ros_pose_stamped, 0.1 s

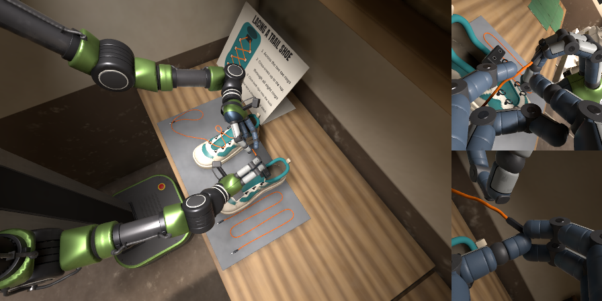R 557 -218 226, 98 15 16, -11 -30 95, 0, tips 0 -5 128, 12 6 131, -12 3 129. L 550 -161 219, -3 -90 -42, -73 -27 63, 0, tips 0 11 145, 12 -18 147, -12 21 97. Base. Camera 356 -367 800, 19 36 -91, 88 -47 0
right_pose: {position: {x: 0.5574, y: -0.2177, z: 0.2257}, orientation: {x: 0.489, y: 0.426, z: 0.642, w: 0.409}}
right_gripper: {position: 0.0000}
right_thumb: {thumb_x: 0.0000, thumb_y: -0.0048, thumb_z: 0.1278}
right_index: {index_x: 0.0115, index_y: 0.0058, index_z: 0.1311}
right_middle: {middle_x: -0.0115, middle_y: 0.0026, middle_z: 0.1290}
left_pose: {position: {x: 0.5502, y: -0.1613, z: 0.2188}, orientation: {x: 0.770, y: -0.345, z: 0.202, w: 0.497}}
left_gripper: {position: 0.0000}
left_thumb: {thumb_x: 0.0000, thumb_y: 0.0110, thumb_z: 0.1453}
left_index: {index_x: 0.0115, index_y: -0.0177, index_z: 0.1465}
left_middle: {middle_x: -0.0115, middle_y: 0.0212, middle_z: 0.0974}
base: {forward: 0.0000, left: 0.0000, turn_left: 0.000}

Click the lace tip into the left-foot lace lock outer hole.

right_pose: {position: {x: 0.5571, y: -0.2182, z: 0.2258}, orientation: {x: 0.489, y: 0.425, z: 0.642, w: 0.410}}
right_thumb: {thumb_x: 0.0000, thumb_y: 0.0010, thumb_z: 0.1243}
right_index: {index_x: 0.0115, index_y: -0.0009, index_z: 0.1274}
right_middle: {middle_x: -0.0115, middle_y: -0.0004, middle_z: 0.1278}
left_pose: {position: {x: 0.5477, y: -0.1658, z: 0.2188}, orientation: {x: 0.770, y: -0.334, z: 0.186, w: 0.512}}
left_thumb: {thumb_x: 0.0000, thumb_y: 0.0111, thumb_z: 0.1454}
left_index: {index_x: 0.0115, index_y: -0.0172, index_z: 0.1464}
left_middle: {middle_x: -0.0115, middle_y: 0.0213, middle_z: 0.0973}
base: {forward: -0.0001, left: 0.0000, turn_left: 0.000}
